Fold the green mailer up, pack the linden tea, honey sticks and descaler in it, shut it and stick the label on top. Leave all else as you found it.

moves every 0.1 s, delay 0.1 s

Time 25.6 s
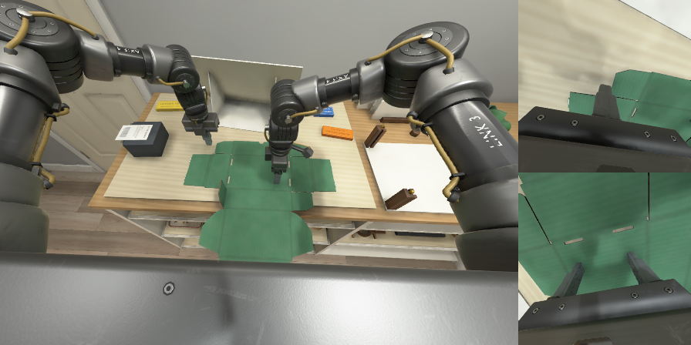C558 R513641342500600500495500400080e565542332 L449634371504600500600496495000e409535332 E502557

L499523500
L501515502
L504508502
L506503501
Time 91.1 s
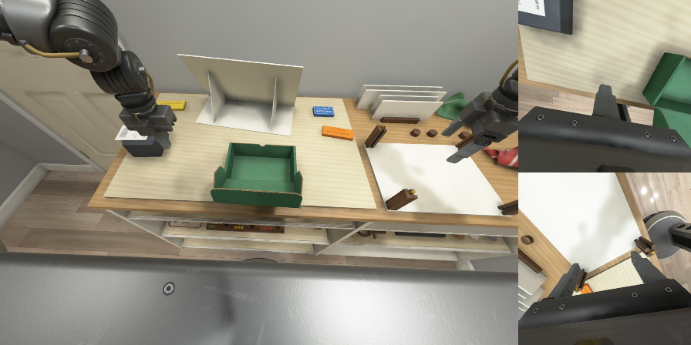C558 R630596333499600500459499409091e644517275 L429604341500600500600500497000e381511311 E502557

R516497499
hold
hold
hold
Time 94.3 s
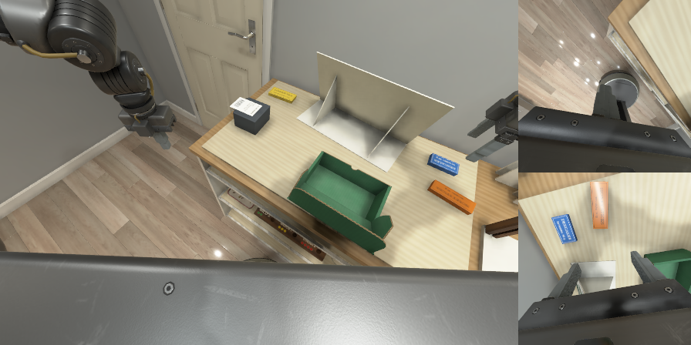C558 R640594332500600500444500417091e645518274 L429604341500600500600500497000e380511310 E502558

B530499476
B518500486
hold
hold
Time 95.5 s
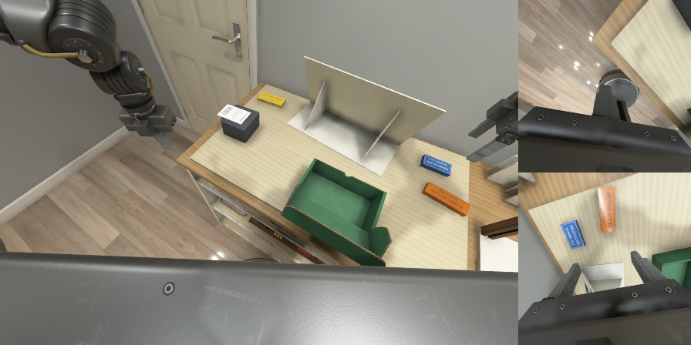C558 R640594332500600500444500417091e645518273 L429604340500600500600500497000e381511311 E502557

R514519513
R528537524
R536548528
R536547528
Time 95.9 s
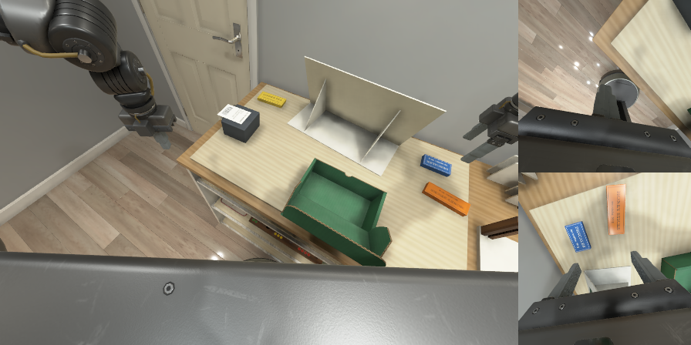C558 R647603337500600499444499417091e644521277 L429604340500600500600500497000e381511311 E502557

R536546527e487534537
R533543526e483538539
R522529517e487529527
Re495510509
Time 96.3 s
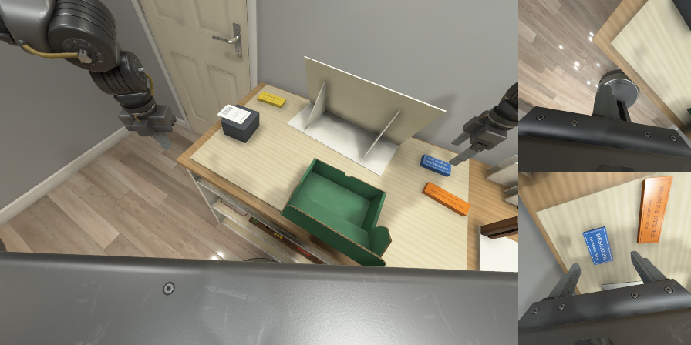C558 R660621348499600499444499417091e638533292 L429604340500600500600500497000e381511311 E502557

hold
hold
R500499500
R500509502
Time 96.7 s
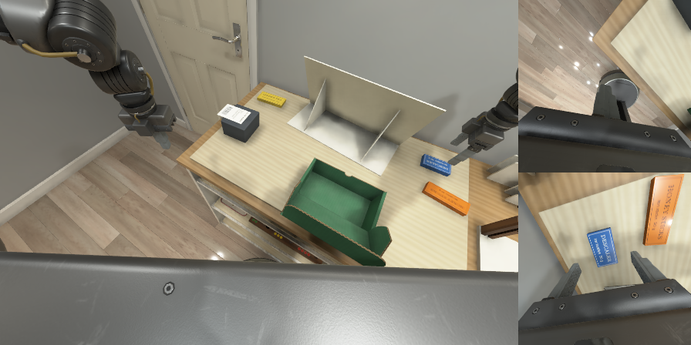C558 R661622349500600500444500417091e637536295 L429604340500600500600500497000e381511311 E502557

R500523502500499500500e501516502
R500533501500498500500e502525503
R501537499e502529503
R500533499
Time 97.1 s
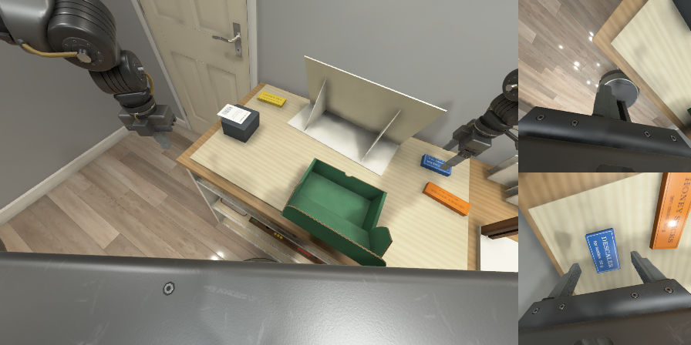C558 R661632349500600500446500416091e637541295 L429604340500600500600500497000e381511310 E502557

R500525500
R500514501
R500506500
hold
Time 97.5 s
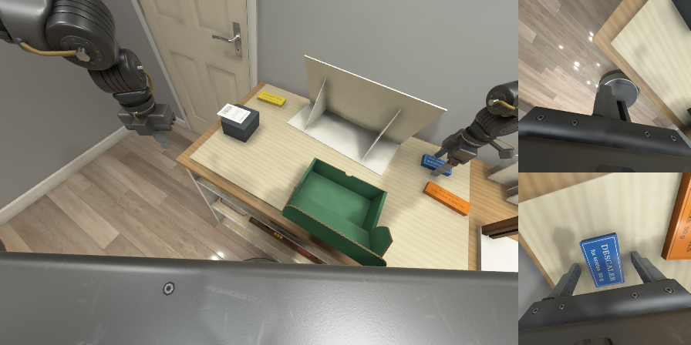C558 R662640349500600500446500416091e636548297 L429603340500600500600500497000e381511310 E502557

hold
R500499500500500500497
R500500500500500500497
hold
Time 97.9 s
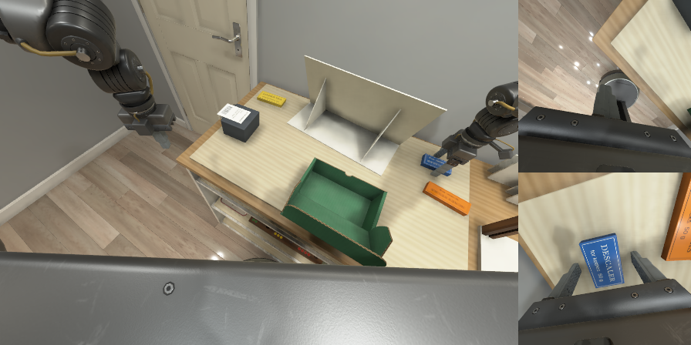C558 R661640349500600500446500416089e636548297 L429603340500600500600500497000e381511310 E502557

R499500500500500500497
hold
R500499500500500500497
hold
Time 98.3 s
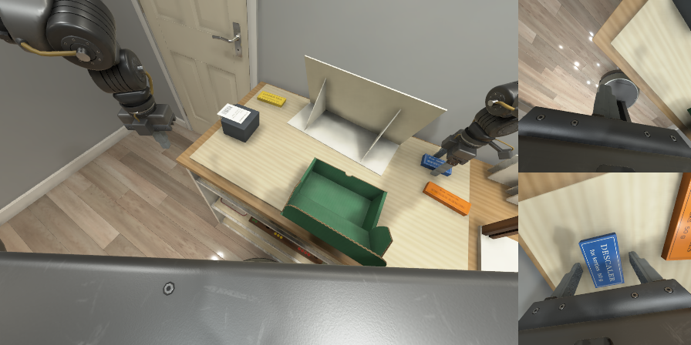C558 R661640349500600500446500416082e636548297 L429603340500600500600500497000e381511310 E502557

R500500500500500500497
hold
R500500500500500500497
hold
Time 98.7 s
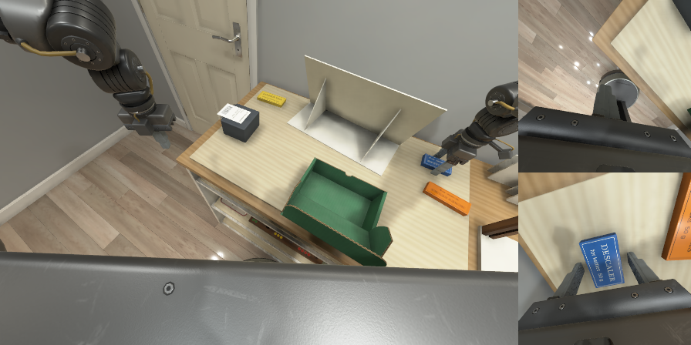C558 R661640349500600500446500416076e636548297 L429603340500600500600500497000e381511310 E502557

R500500500500500500497
hold
R500499500500500500497
hold
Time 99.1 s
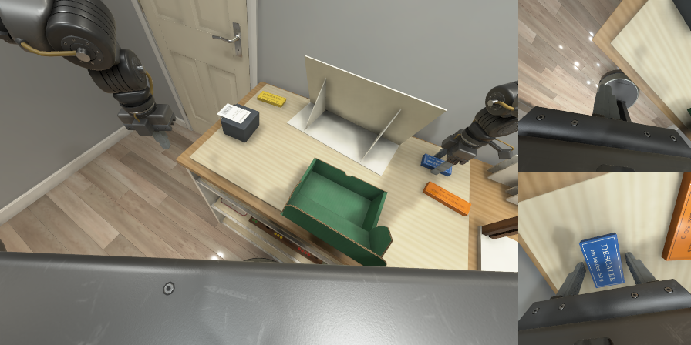C558 R661640349500600500446500416070e636548297 L429603340500600500600500497000e381511310 E502557

R500500500500500500497
hold
R499500500500500499497
hold
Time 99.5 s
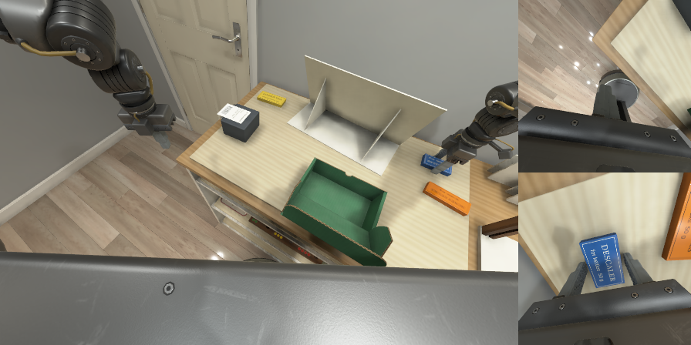C558 R661640349500600500446500416064e636549297 L429603340500600500600500497000e381511310 E502557

R500499499500500500497
hold
R500500500500500500497
R500500500
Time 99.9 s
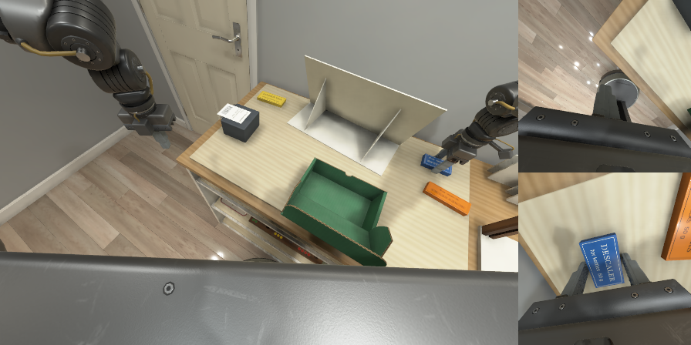C558 R661640349500600500446500416058e636548297 L429603340500600500600500497000e381511310 E502557

R500500500500500500497
hold
R500500500500500500497
hold
R499500500500500500497
R499500500500500500497
R500500500500500500497
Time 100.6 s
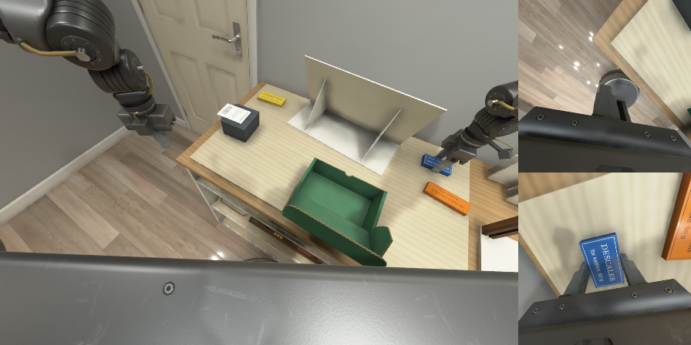C558 R661640349500600500446500416055e636548297 L429603340500600500600500497000e381511310 E502557

R500500500500500500497
R500500500500500500497
R500500500500500500497
R500497500500500500497
R500482500500500500497
R498465499501500500497
R491454495501500500497
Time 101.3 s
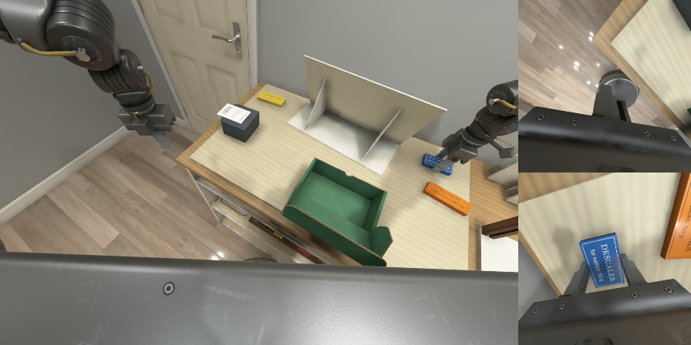C558 R661638349500600499446500416055e636547296 L429603340500600500600500497000e381511310 E502557

R482453488500500500497
R470457482499500500497
R461461478499500500497e515474470
R456463475500500500497e513473470
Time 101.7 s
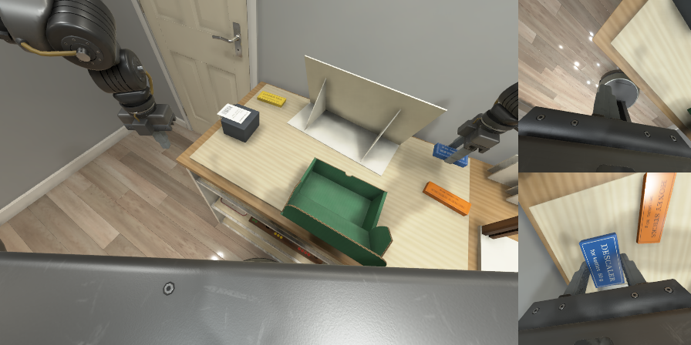C558 R655620345501600500446501416055e642536287 L429603340500600500600500497000e381511310 E502557

R454464473500500501497e508471474
R454464473499500501497e504472478
R455464474499500501497e500472483
R455464474499500501497e498473485
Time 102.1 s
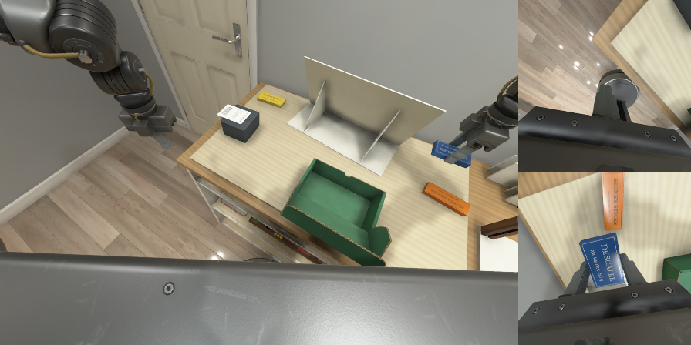C558 R637606335501600501446501416055e646526276 L429604340500600500600500497000e381511311 E502557

R455465473499500501497e496474487
R454465474499500501497e493472490
R452465476499499501497e490469493
R448473481499495501497e483465501
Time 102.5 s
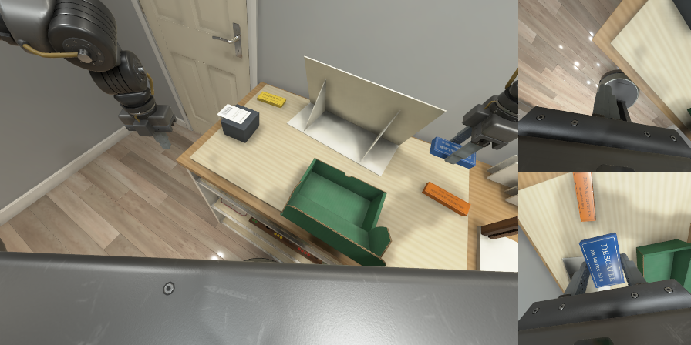C558 R619591325501600501446501416055e645515270 L429604340500600500600500497000e381511311 E502557

R445484490499491500497e478468513
R445503504499486500500e474479529
R448520518499482501500e472494544
R453532527499480501500e471506551
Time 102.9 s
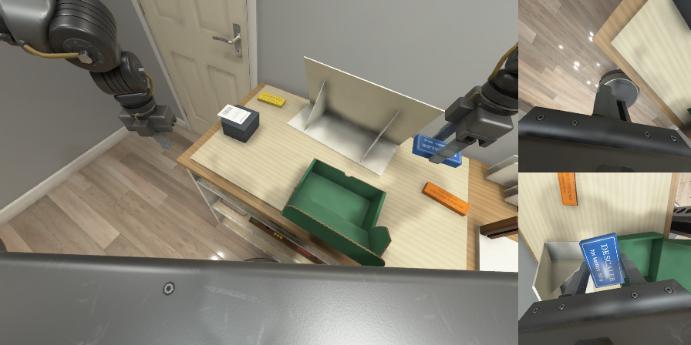C558 R598585321502600501456502410055e637503275 L429604340500600500600500497000e381511311 E502557

R457537531499480501500e469511552
R459538530500480501500e467514549
R461535528500481501500e469518545
R473524518501487501500e480516530
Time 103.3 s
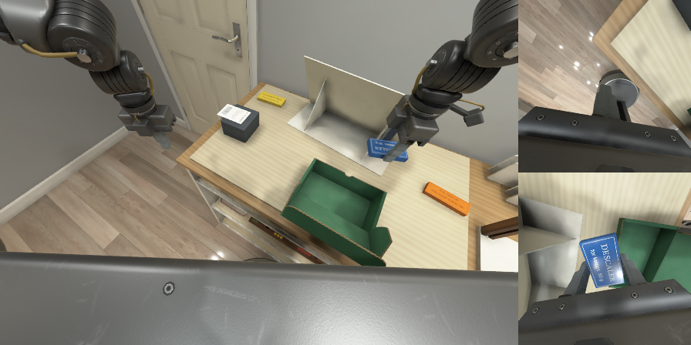C558 R581598331501600500482500402055e624506295 L429604340500600500600500497000e381511310 E502557

R488510508501494501500
R498502501
hold
hold
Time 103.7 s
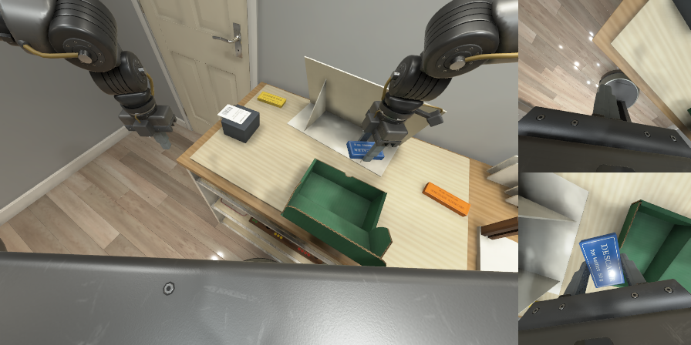C558 R574604336500600500494500400055e619510302 L429604340500600500600500497000e381511310 E502557

B500500497
B500500487
B500500471
R502500499 L502499500 B500500456
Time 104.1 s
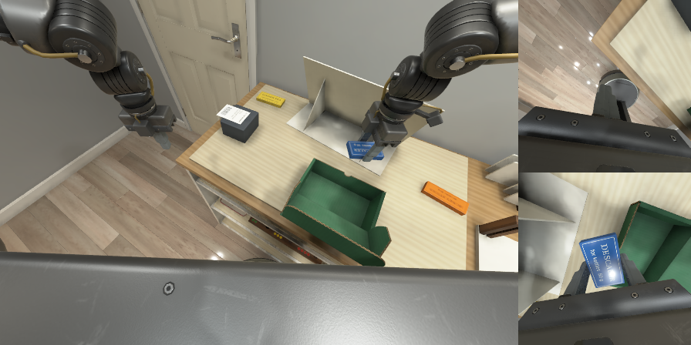C558 R574604336501600500494500400055e621510301 L429605340500600500600500497000e383511312 E502557

L504499500 B500500443
R503500499 B500500434
B500500427
R500499499500501500500 L500500500 B501500423
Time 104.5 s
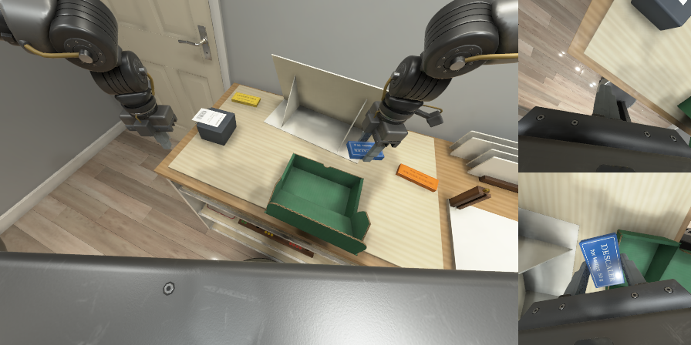C558 R574605336500600500494500400055e619510302 L429604340500600500600500497000e381511311 E502557

B501500424
B500500425
R501500500 B500500433
B500500442
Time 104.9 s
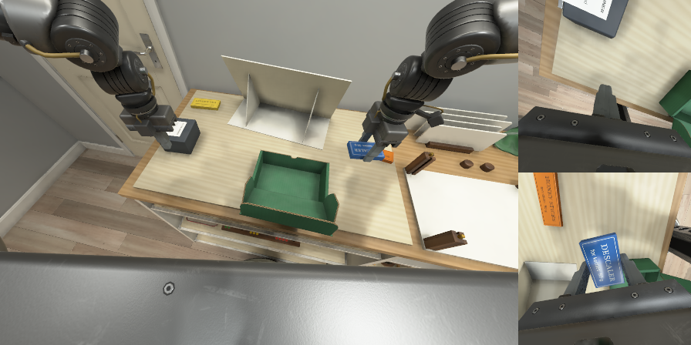C558 R574605336500600500493500400055e619510302 L429604340500600500600500497000e381511311 E502557

L499499499 B501500456
R497499500 B500500470
L497500499 B500500486
R497500501 L497501499
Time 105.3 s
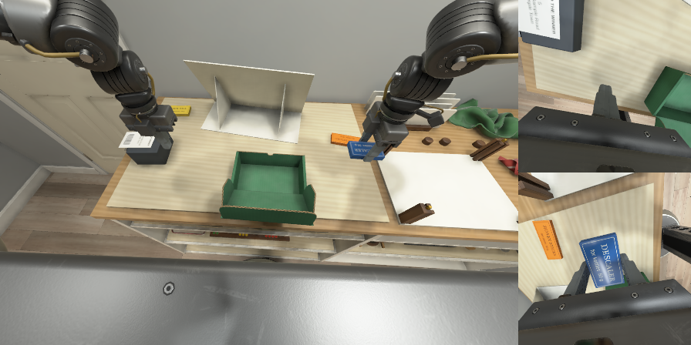C558 R574605336500600500493500400055e619510302 L429604341500600500600500497000e381511311 E502557

R498499500500499500500
hold
hold
hold
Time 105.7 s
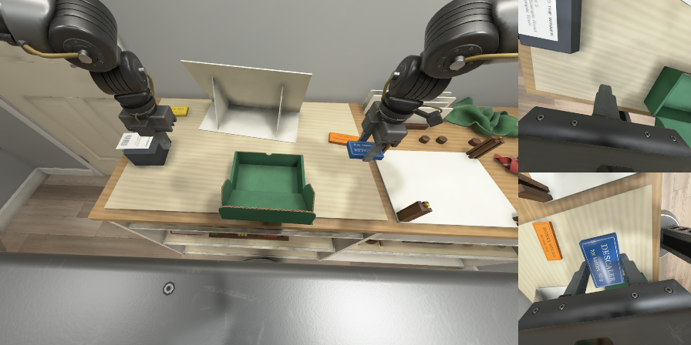C558 R574604336500600500494500400055e619510302 L429604340500600500600500497000e381511311 E502557

hold
R500500500
hold
hold
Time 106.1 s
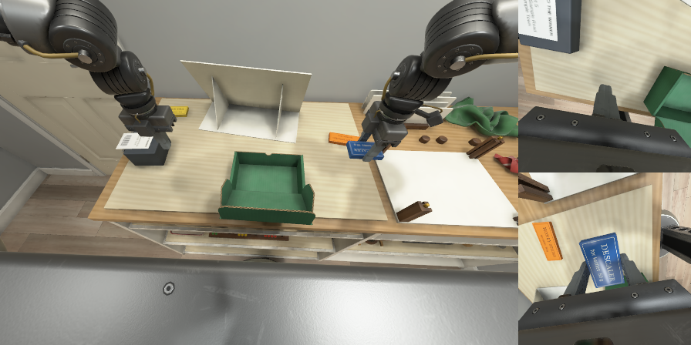C558 R574604336500600500494500400055e619510302 L429604340500600500600500497000e381511311 E502557

hold
R474504497
R447508495
R430510494e448500535
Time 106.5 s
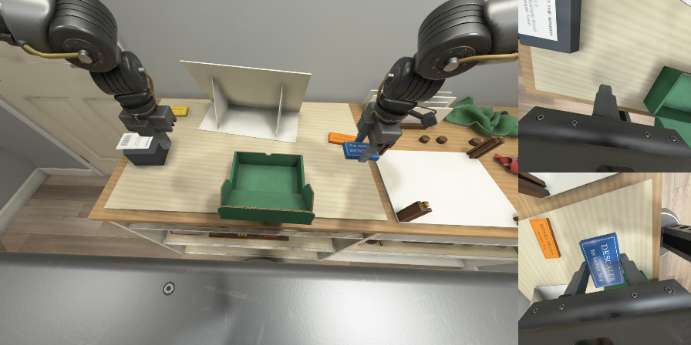C558 R567606336500600500493500400055e617510304 L429604340500600500600500497000e380511311 E502557

R430509494500500500497e445500531
R432510493500500500497e443502528
R434510493500500501497e442506525
R434510494e440509522
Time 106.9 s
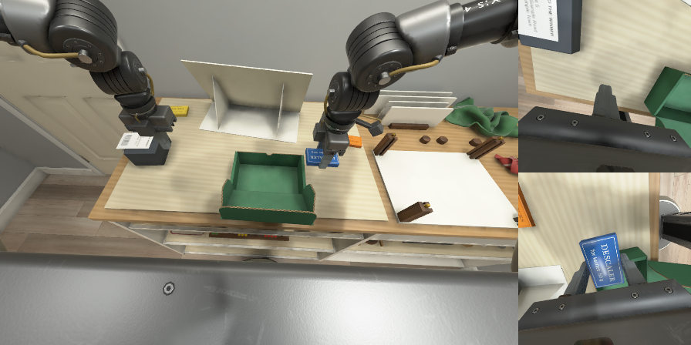C558 R540610333501600500494500400055e595511317 L429604340500600500600500497000e381511311 E502557

R433510494e438509517
R432510493e437510513
R437509494e441510508
R460506495e461506503
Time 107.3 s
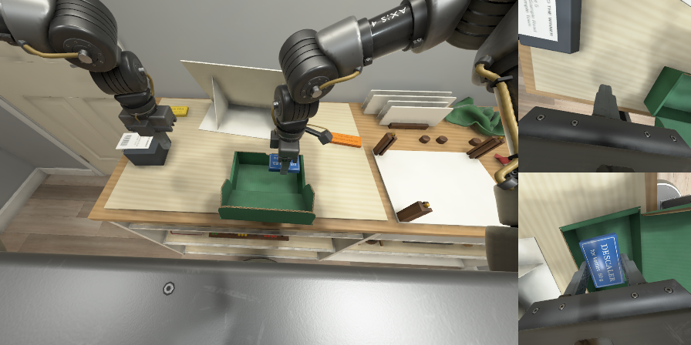C558 R513614330500600500494500400055e570514324 L429605340500600500600500497000e381511311 E502557

R486502498e487504501
Re501500500
hold
hold
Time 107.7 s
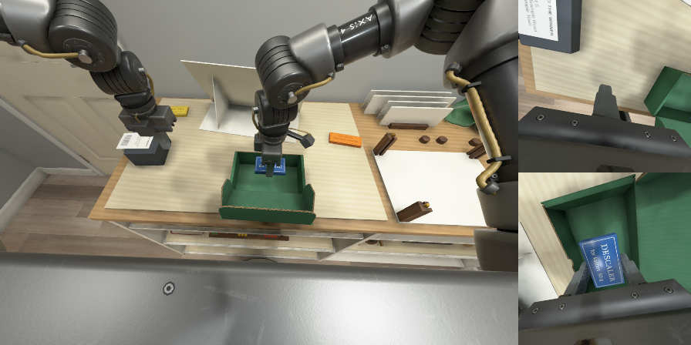C558 R506615330500600500494500400055e560516326 L429604340500600500600500497000e381511311 E502557

R498515501
R498530501
R500539500
R501538500500500500500
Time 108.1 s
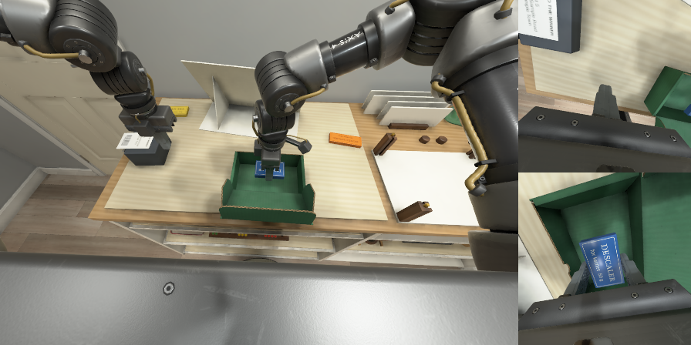C558 R506623330500600500493500400055e559521327 L429605340500600500600500497000e381511311 E502557

R501536500
R500533500e493522504
R500526499e495518503
R500517499500500500523
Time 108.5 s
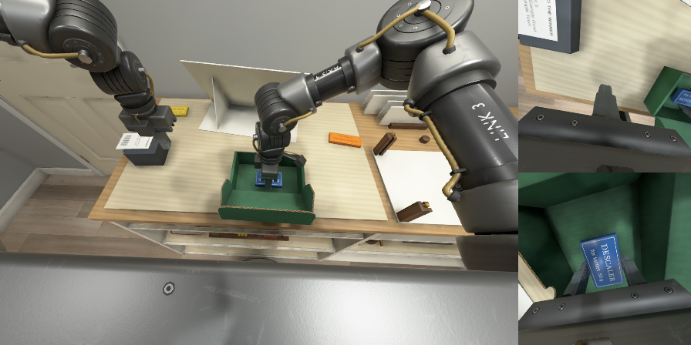C558 R505637330500600500493500400055e556532330 L429604340500600500600500497000e381511311 E502557

R500507500
hold
hold
R500500500
